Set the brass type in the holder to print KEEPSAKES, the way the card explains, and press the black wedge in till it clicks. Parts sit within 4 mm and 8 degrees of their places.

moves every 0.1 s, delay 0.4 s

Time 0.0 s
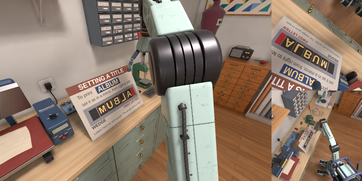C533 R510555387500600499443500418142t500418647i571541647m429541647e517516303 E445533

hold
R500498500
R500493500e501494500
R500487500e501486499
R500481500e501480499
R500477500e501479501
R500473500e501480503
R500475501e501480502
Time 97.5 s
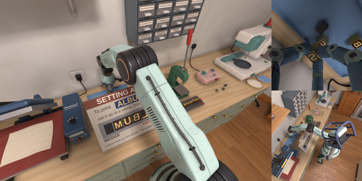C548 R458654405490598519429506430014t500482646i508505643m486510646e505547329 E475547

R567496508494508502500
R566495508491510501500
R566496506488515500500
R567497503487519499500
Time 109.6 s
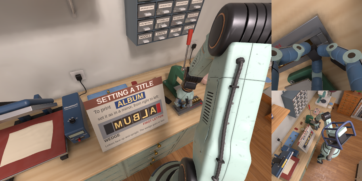C548 R569657368504600503420501560015t500481646i509504645m485509646e552523317 E475547

R498509499500500498500
R499510499
R500510500
R501509500
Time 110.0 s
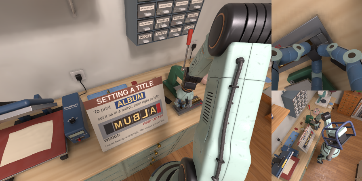C548 R569657368504600503420501560016t500481646i509505645m484509646e552524317 E475547

R500508500
R500506500
R500504500
hold
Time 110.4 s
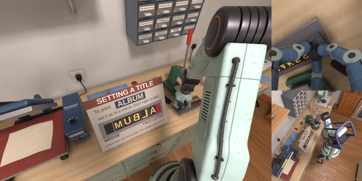C548 R568661368506600503420503560016t500481646i509505645m484509646e552526319 E475547

hold
Rt500505498m504495498
Rt500502499i499499499m501498499
Rt500499500i501501500m499501500
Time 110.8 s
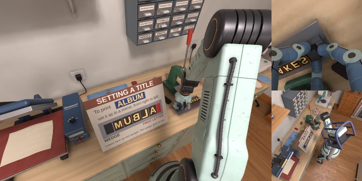C548 R568664368506600503420503560016t500481646i509505645m484509646e553527321 E475547

Rt500497500i503502500m497502500
Rt500496500i504502500m497502500
Rm497501500
Rt500499500m499500500
Rt500502500
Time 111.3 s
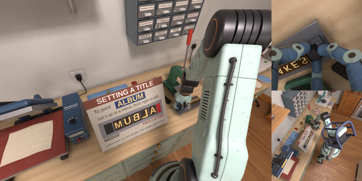C548 R568664368506600503420503560018t500479646i510505645m483510646e553527321 E475547

Rt500502500
Ri501501501
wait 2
R500493500i502501501
R500487500
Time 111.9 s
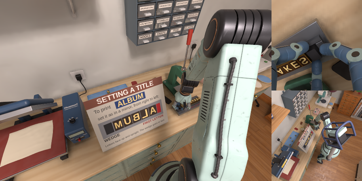C548 R568664368506600503420502560023t500478646i513507645m481511646e553527321 E475547

R501486499498498503500t500499500i506504501m499500500
R502490500496497505500t500503501i498499501m503498501
R502495501497498504500i497499501
R501500500499499502500t500504500m504498500
Rt500505500i495498500m505497500
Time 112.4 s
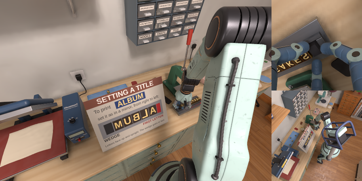C548 R569660368504600502419502559025t500478646i515508646m481511646e553525319 E475547

R500501500t500505500i495497500m505497500
Rt500505500i495497500m505497500
R500502500t500505500i495497500m505497500
R500502500t500505500i495497500m505497500
